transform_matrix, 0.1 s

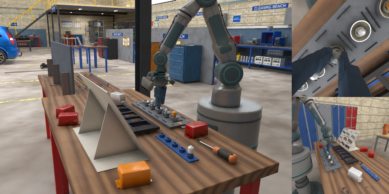R 345 -192 921, 3 0 -100, 90 44 3, 19. Base. Camera 1073 883 1301, -50 -83 -25, -86 51 1
matrix: -0.439 0.898 0.027 0.345 0.899 0.439 0.004 -0.192 -0.009 0.026 -1.000 0.921; gripper: 0.019
base: 0.000 0.000 0.000

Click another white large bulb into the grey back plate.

matrix: -0.439 0.898 0.028 0.344 0.899 0.439 0.003 -0.191 -0.009 0.026 -1.000 0.915; gripper: 0.010
